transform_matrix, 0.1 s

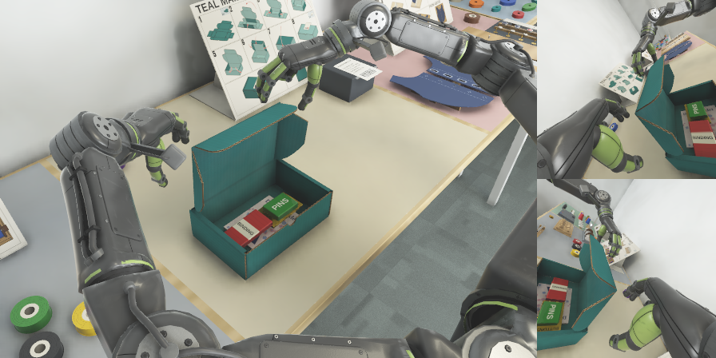R 580 -75 196, 19 32 -93, 49 79 37, 72, tips 15 3 125, 23 90 125, 6 91 126, -10 40 66, -21 39 59. L 592 195 191, 17 -33 -93, -44 82 -37, 71, tips 15 -4 125, 24 -90 126, 7 -90 126, -10 -40 66, -21 -39 59. Base. Camera 57 537 669, 52 -56 -65, -73 -68 2
right matrix: -0.850 0.490 0.193 0.580 0.526 0.789 0.316 -0.075 0.003 0.370 -0.929 0.196; gripper: 0.072; thumb: 0.015 0.003 0.125; index: 0.023 0.090 0.125; middle: 0.006 0.091 0.126; ring: -0.010 0.040 0.066; little: -0.021 0.039 0.059
left matrix: -0.881 -0.442 0.166 0.592 -0.472 0.816 -0.334 0.195 0.012 -0.373 -0.928 0.191; gripper: 0.071; thumb: 0.015 -0.004 0.125; index: 0.024 -0.090 0.126; middle: 0.007 -0.090 0.126; ring: -0.010 -0.040 0.066; little: -0.021 -0.039 0.059
base: 0.000 0.000 0.000

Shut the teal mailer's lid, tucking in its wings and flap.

right matrix: -0.848 0.492 0.198 0.580 0.530 0.788 0.315 -0.067 -0.001 0.372 -0.928 0.195; gripper: 0.073; thumb: 0.015 0.004 0.125; middle: 0.006 0.092 0.126; little: -0.022 0.039 0.059
left matrix: -0.882 -0.442 0.166 0.591 -0.472 0.816 -0.334 0.195 0.012 -0.373 -0.928 0.191; thumb: 0.015 -0.003 0.125; little: -0.021 -0.040 0.058
